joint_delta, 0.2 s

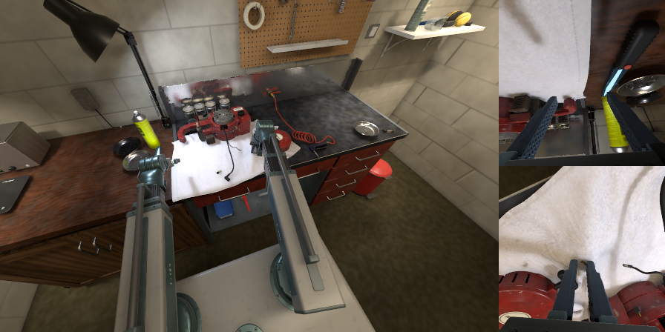R joints 11 63 63 7 -70 14, 650 -264 58, 35 4 -93, 41 89 19, 14. L joints 0 9 33 0 -45 -1, 663 170 113, 71 0 -71, 1 100 0, 80. Torso joints 692. Camera 34 -25 737, 60 -20 -77, -32 -95 0

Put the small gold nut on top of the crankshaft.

R510485485531571478494
